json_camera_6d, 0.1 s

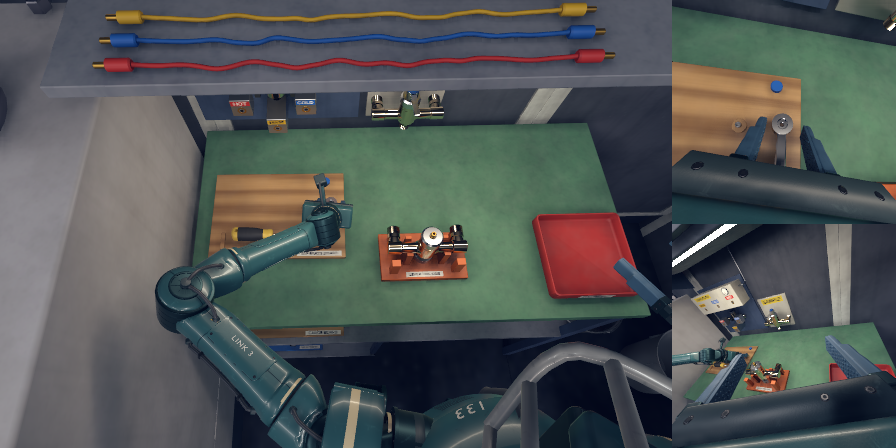R 488 49 646, -39 -68 62, 92 -29 26, 110. L -13 -49 1046, 6 -28 96, 99 10 -3, 47. Base. Camera 994, 1 -40 -91
{"right": {"position": [0.488, 0.049, 0.646], "rotation": [0.003, -0.673, -0.739, 0.922, -0.285, 0.263], "gripper": 0.110}, "left": {"position": [-0.013, -0.049, 1.046], "rotation": [0.086, -0.956, -0.281, 0.994, 0.100, -0.035], "gripper": 0.047}, "base": [0.000, 0.000, 0.000]}

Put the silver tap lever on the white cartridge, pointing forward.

{"right": {"position": [0.488, 0.049, 0.646], "rotation": [0.003, -0.673, -0.740, 0.922, -0.285, 0.263], "gripper": 0.110}, "left": {"position": [-0.013, -0.052, 1.065], "rotation": [0.087, -0.955, -0.282, 0.994, 0.101, -0.034], "gripper": 0.047}, "base": [0.000, 0.000, 0.000]}
